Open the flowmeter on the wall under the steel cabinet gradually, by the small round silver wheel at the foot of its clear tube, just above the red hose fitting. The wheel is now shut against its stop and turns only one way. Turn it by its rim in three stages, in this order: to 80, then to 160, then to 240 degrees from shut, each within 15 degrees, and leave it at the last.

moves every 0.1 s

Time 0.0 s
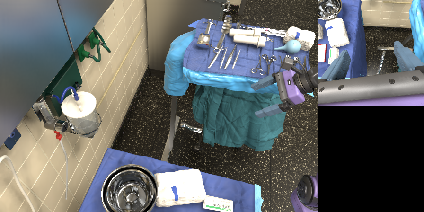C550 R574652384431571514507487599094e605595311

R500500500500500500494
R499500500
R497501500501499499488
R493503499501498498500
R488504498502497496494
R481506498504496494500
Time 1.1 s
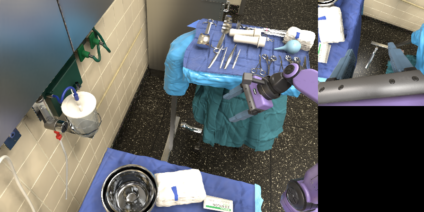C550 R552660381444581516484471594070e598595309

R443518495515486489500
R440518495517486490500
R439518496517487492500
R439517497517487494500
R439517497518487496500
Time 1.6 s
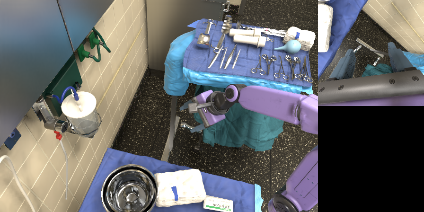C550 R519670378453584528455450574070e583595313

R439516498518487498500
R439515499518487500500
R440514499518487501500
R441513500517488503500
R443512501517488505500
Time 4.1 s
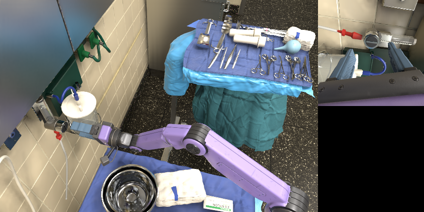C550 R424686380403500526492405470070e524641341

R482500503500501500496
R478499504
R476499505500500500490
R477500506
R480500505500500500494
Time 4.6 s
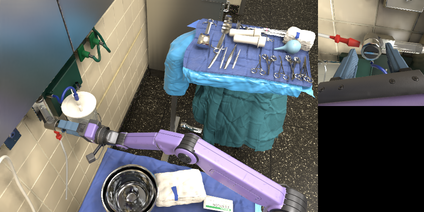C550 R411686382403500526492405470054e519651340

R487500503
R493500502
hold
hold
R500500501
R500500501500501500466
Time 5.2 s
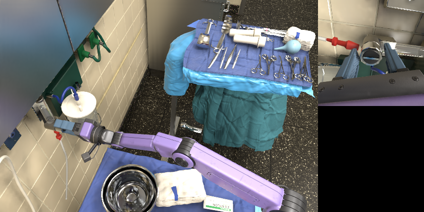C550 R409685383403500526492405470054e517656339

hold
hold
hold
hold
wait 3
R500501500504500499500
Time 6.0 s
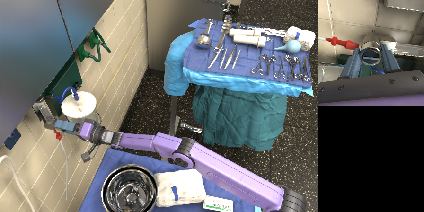C550 R409685383404500527492405470042e517656339

R500501500510500498500
R500501500520500495500
R500501500530500492500
R500501500538500489500
R500501500543500487500
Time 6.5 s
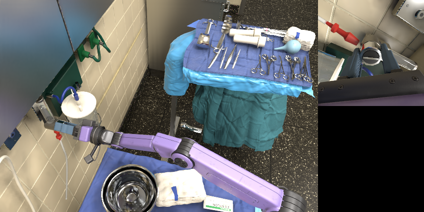C550 R409685383404500527482428433042e517656339

R500501500545500487500
R500501500545500487500
R500501500541500488500
R500501501535500490500
R500501501524500493500
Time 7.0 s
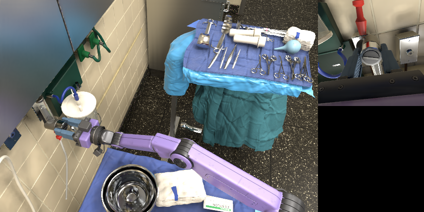C550 R409685383404499526474501404042e516656338

R500501501513500496500
R500501501506500498500
hold
hold
hold
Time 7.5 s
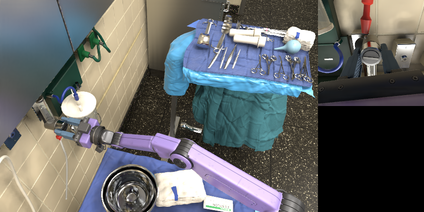C550 R409685383404499526474514405042e516656338

hold
hold
hold
hold
hold
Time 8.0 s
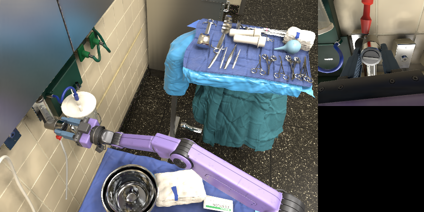C550 R409685383404499526474515405042e516656338

hold
hold
R500501501503500498500
R500501501509500497500
R500501501519500494500
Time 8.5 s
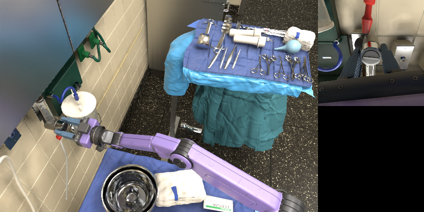C550 R409685383404499526474521406042e516656338

R500501501529500491500
R500501501537501489500
R500501501543501487500
R500501501545501487500e497500494
R500501501544501487500e497501494
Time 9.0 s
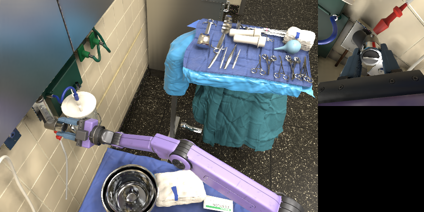C550 R409685383403500526485581444042e515655337

R500501501540501488500e498501495
R500501501534501490500
R500501501524501493500
R500500501514501496500
hold
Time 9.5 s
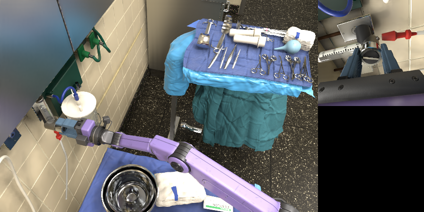C550 R409685383403500526498600495042e515656335

hold
hold
hold
hold
hold
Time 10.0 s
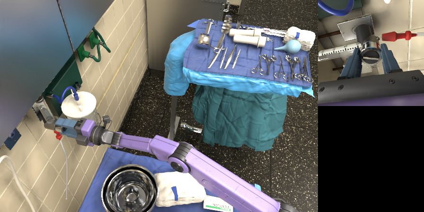C550 R409685383403500526499600496042e515656335

hold
hold
hold
hold
hold
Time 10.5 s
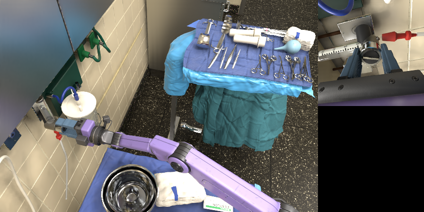C550 R409685383403500526499600496042e515656335

R500500501504501499500
R500500501510501497500
R500500501520501494500
R500500501529501492500
R500500501537501490500
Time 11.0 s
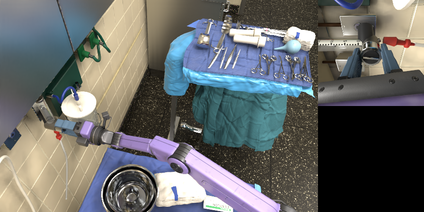C550 R409685383403500526506597524042e514656335

R500500501542501488500
R500500501544500488500
R500500501544500488500
R500500501540500489500
R500500501534500490500
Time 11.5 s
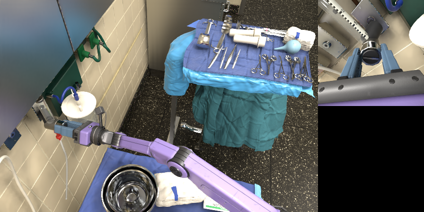C550 R409685383403500526523548585042e514658333

R500500501524500493500
R500500501514500496500
hold
hold
hold
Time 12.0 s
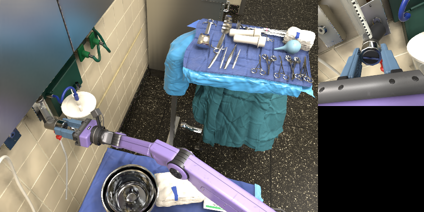C550 R409686383403500526525524594042e514659332

R500500501500500500514
hold
hold
hold
hold
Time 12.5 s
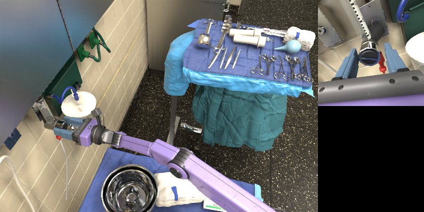C550 R409685384404500527526524594056e514659332

hold
R501500498500500500514
R506500497
R514499495
R527497493
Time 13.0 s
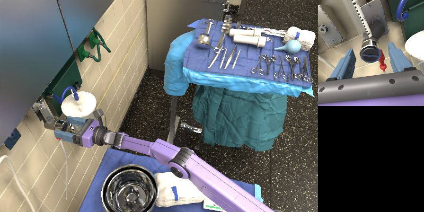C550 R412685382404500526526524594070e515655331

R536496489
R540494488e516460496
R538493489e516461501
R528493493e512472502
R516495495e507484501
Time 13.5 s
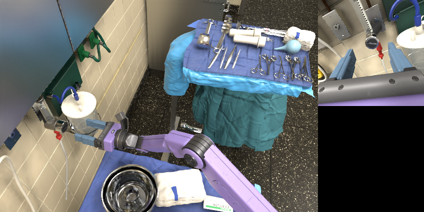C550 R430683377404500527526524594070e523636329

R507498497
hold
hold
hold
hold
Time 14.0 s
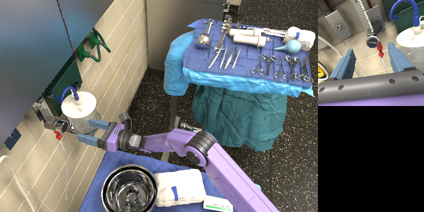C550 R433682376404500526526524594070e524634330

hold
hold
hold
hold
hold
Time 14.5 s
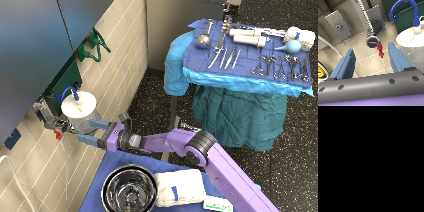C550 R433682376404500526526524594070e524634330

done
